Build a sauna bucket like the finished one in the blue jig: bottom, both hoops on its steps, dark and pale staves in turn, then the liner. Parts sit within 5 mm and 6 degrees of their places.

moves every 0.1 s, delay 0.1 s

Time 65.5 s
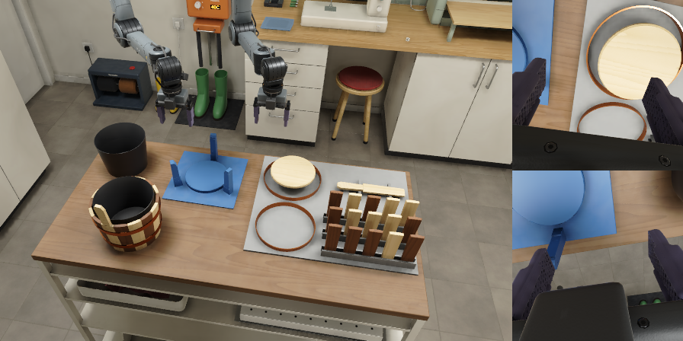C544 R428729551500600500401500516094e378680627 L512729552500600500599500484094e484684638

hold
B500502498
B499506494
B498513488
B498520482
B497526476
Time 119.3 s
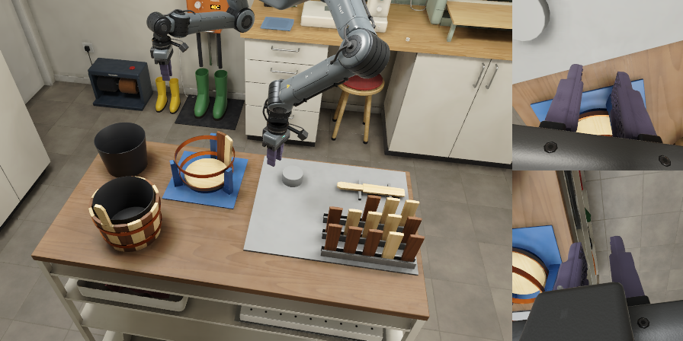C544 R411720612500600500509500600025e482683666 L517741512497600496445495417030e562622480

L536500464501490500500
L536500463501491500500
L537500463501491499500
L536500464501490499500
L536500464500490499500
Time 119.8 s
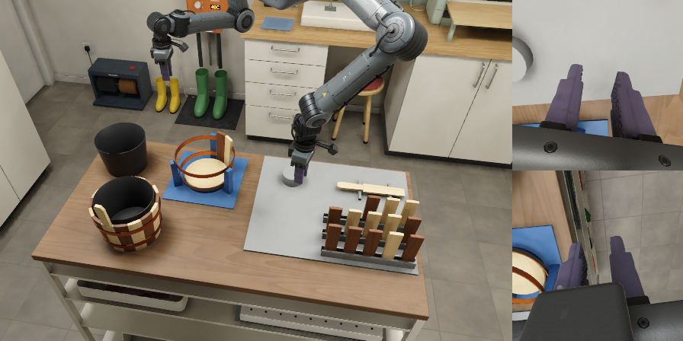C544 R411720612500600500509500600025e482683666 L537741492499600498461498408030e584614486

L536500464500491500500
L536501464501491500500
L537504464501491499500
L533509467501491499500
L522517478501493500500
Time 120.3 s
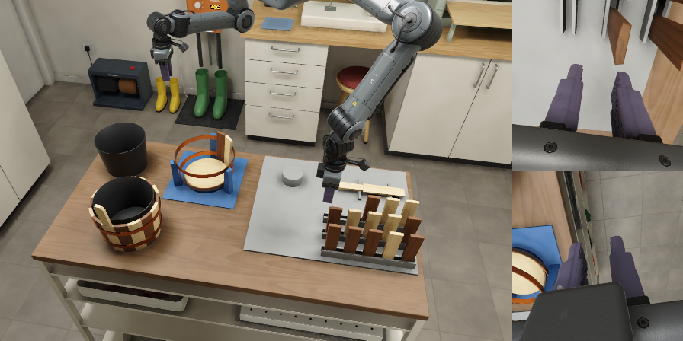C544 R411720612500600500509500600025e482683666 L558742473500600499478499402030e594609491

L510524489500496500500
L502523497
L500518500
L501509501
L500503500
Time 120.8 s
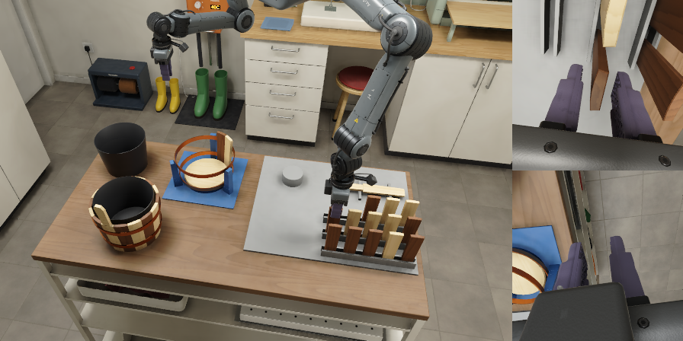C544 R411720612500600500509500600025e481683666 L562753468500600500483500401030e588615488

hold
hold
L500500501500500500479
hold
hold
hold
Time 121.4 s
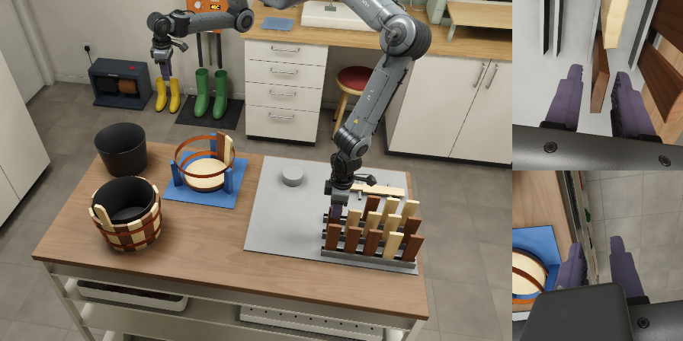C544 R411720612500600500509500600025e482683666 L562753468500600500483500401029e588615488

hold
hold
L500498500
L500490500500500500497
L499480500
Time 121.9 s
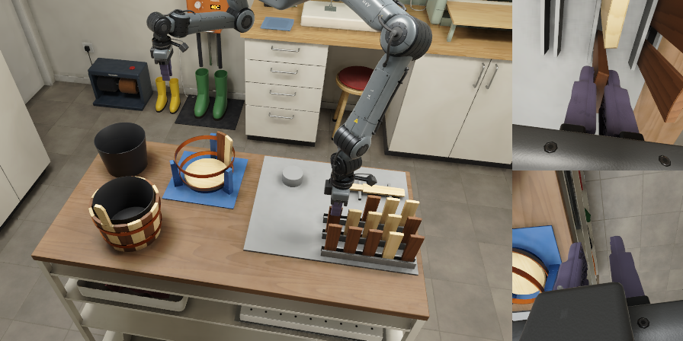C544 R411720612500600500509500600025e482683666 L562752468500600500483500401010e588615488

L499467500500501500500
L495457503500504500500
L486458512501509500500
L475466522501513500500
L467475528500514500500
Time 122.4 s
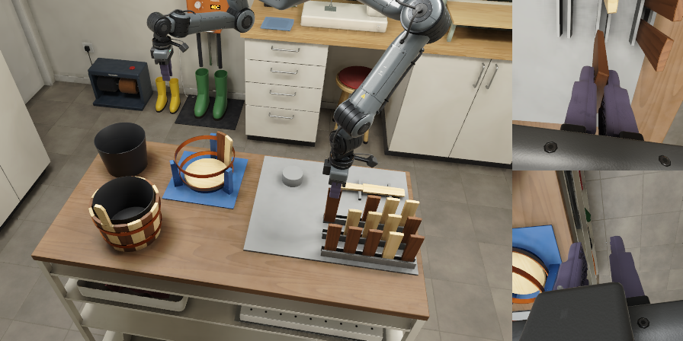C544 R411720612500600500509500600025e482683666 L558733472500600500474500403010e598606494

L464480531500514500500
L463485532500515500500
L462487532500515500500
L461488533501514500500
L462489532501514500500
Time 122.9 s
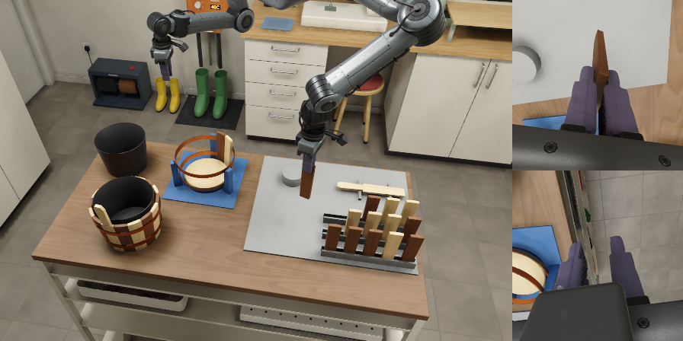C544 R411720612500600500509500600025e482683666 L537723489500600500449500414010e596606492

L463489533500515500500e470509484
L462489533500515500500e466508482
L462488532500514500500e460509483
L463489533500514500500
L462489533500515500500
